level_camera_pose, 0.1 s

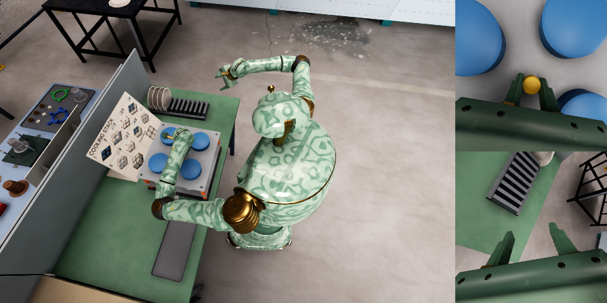R -64 884 945, -55 76 34, -40 -59 70, 63. L -262 950 529, -29 94 20, 56 0 83, 27. Base. Camera 1127, -2 87 49, 100 2 0
R484721486445576534460441570063 L435738382471594520556500583027 B500500500

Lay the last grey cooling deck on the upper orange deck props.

R484721486445576534461440570063 L435739382471594520556500583000
